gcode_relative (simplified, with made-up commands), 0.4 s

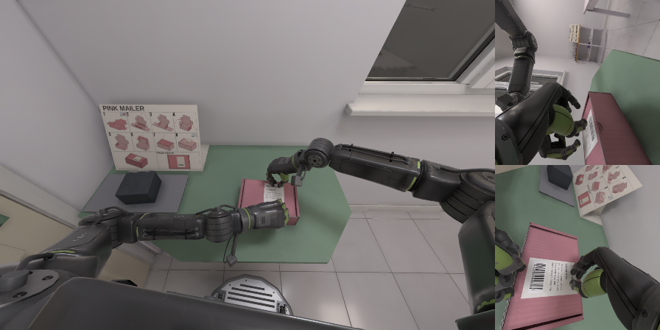R 472 -45 885, -3 -6 -100, 42 90 -7, 7, tips 15 37 124, 24 59 126, 6 58 126, -10 40 66, -22 39 60. L 358 -50 889, 70 -28 -66, 11 95 -28, 13, tips 15 -27 125, 15 -67 125, 6 -44 74, -10 -40 66, -21 -39 60. Base. Head 9 49. Camera 100 12 1404, 65 10 -75, 15 -99 0

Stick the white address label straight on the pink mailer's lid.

T1 G91 G1 X1.7 Y1.4 Z0.9 A1.1 B-0.4 C7.9 S42.9
T1 M100 (thumb) 0.7 -20.0 0.0
T1 M100 (index) -0.2 18.5 -0.1
T1 M100 (middle) 0.0 18.5 0.1
T2 G91 G1 X-12.9 Y32.2 Z5.3
